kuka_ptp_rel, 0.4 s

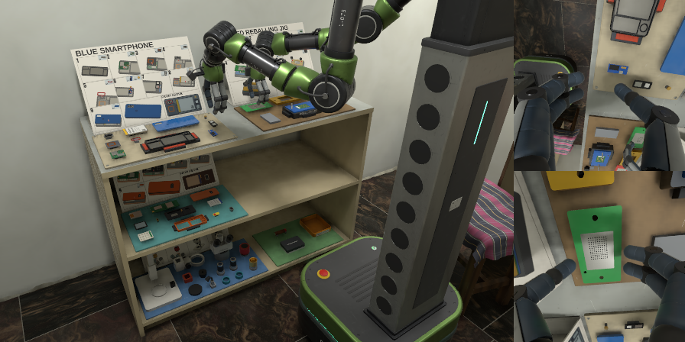R joints -38 37 44 -32 -54 -125, 616 138 804, 0 0 -100, -100 7 0, 57, tips 0 -37 135, 12 37 137, -12 37 136. L joints 31 -3 115 20 -78 151, 452 401 890, -1 0 -100, 100 -1 -1, 39, tips 0 28 145, 12 -28 147, -12 -28 146. Torso joints 652. Base. Camera -633 920 1365, 73 -45 -52, -53 -85 0

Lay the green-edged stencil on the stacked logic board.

R: PTP_REL {A1 0.00, A2 -0.13, A3 0.64, A4 0.19, A5 -0.43, A6 -0.33}
R: GRIP(57.1)
L: PTP_REL {A1 0.12, A2 0.24, A3 0.36, A4 0.03, A5 -0.60, A6 0.11}
SET_torso({t1 -3.3})
